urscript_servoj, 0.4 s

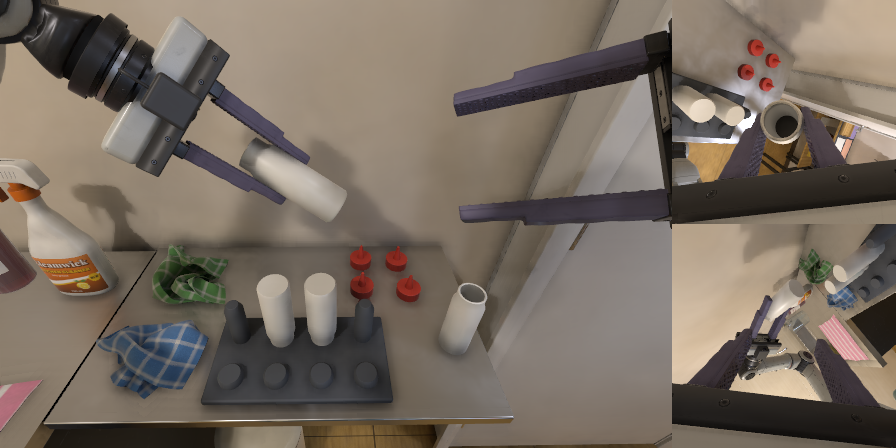R joints 51 57 -9 127 111 -68 -55, 394 -113 1267, 33 88 -33, -71 0 -71, 84. L joints 79 39 -43 105 95 -84 -80, 490 62 1199, 27 -67 -69, 49 -52 70, 45. Torso joints 394. Base. Head 0 37. Camera 157 0 1377, 80 0 -60, 0 -100 0
servoj([0.8831, 1.0024, -0.1559, 2.2190, 1.9405, -1.1926, -0.9613]) # right
rq_move(88) # right
servoj([1.3721, 0.6890, -0.7550, 1.8330, 1.6627, -1.4677, -1.3880]) # left
rq_move(166) # left
set_torso([0.394])
set_base([0.000, 0.000, 0.0000])
set_head([0.0008, 0.6485])

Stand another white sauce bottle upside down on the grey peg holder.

servoj([0.8834, 1.0025, -0.1562, 2.2200, 1.9397, -1.1922, -0.9601]) # right
servoj([1.2544, 0.7389, -0.6669, 1.9877, 1.6906, -1.2960, -1.1392]) # left
rq_move(175) # left
